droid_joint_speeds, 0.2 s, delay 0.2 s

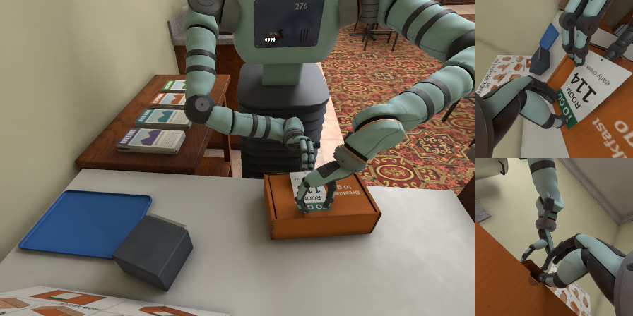R joints 53 14 -97 93 -12 -130 151, 438 41 892, 93 3 -36, 36 2 93, 30, tips 13 14 104, 18 57 106, 3 57 105. L joints 73 44 -77 88 93 -43 -13, 536 49 873, 21 2 -98, -21 98 -2, 35, tips 12 -15 105, 18 -63 105, 4 -63 105. Torso joints 260. Base. Camera 894 -72 1324, -75 -9 -66, -7 100 -6

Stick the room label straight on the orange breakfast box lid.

[0.00, 0.00, 0.00, 0.01, 0.00, -0.01, 0.00, 0.61, -0.003, 0.013, 0.006, 0.000, 0.000, 0.000, 0.000, 0.000, 0.000, -0.01, 0.05, -0.03, 0.14, -0.15, 0.02, 0.16, 0.58, 0.000, 0.000, 0.000, 0.000, 0.000, 0.000, 0.000, 0.000, 0.000, 0.000, 0.000, 0.000, 0.00]
